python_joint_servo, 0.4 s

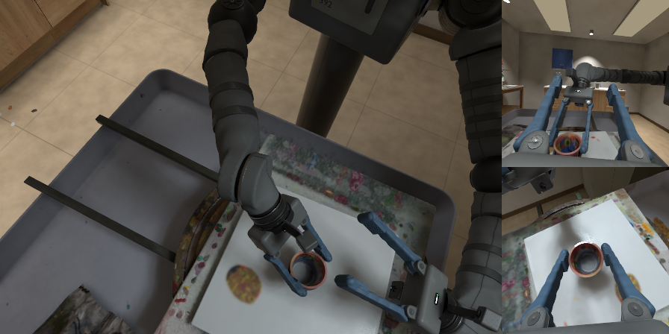R joints 88 -14 -91 33 -78 66 -67, 649 269 272, 5 68 -73, 100 -7 0, 67. L joints 46 45 -30 60 -47 102 -124, 612 301 412, 10 -92 39, -98 -15 -9, 96. Camera 798 213 887, -37 -24 -90, -60 80 3
right.servo_j([1.544, -0.245, -1.594, 0.576, -1.353, 1.158, -1.166])
right.gripper.move(0.067)
left.servo_j([0.808, 0.782, -0.525, 1.043, -0.829, 1.785, -2.172])
left.gripper.move(0.096)

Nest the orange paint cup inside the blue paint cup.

right.servo_j([1.535, -0.246, -1.595, 0.574, -1.355, 1.150, -1.168])
right.gripper.move(0.064)
